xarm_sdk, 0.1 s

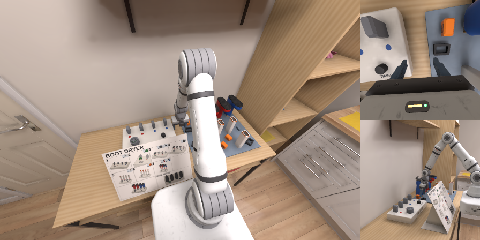R 551 -39 98, 15 -1 -99, -6 -100 0, 70. Base. Head -17 47. Camera 0 127 792, 65 -20 -73, -29 -96 0
arm.set_servo_cartesian([550.8, -39.2, 98.3, -180.0, -8.4, -3.6])
arm.set_gripper_position(538)
base.move(0.0, 0.0, 0.0)
head.move(-17.0, 47.1)

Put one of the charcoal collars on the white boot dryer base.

arm.set_servo_cartesian([555.7, -88.6, 81.0, -180.5, -8.3, -5.5])
base.move(0.2, 0.0, 0.0)
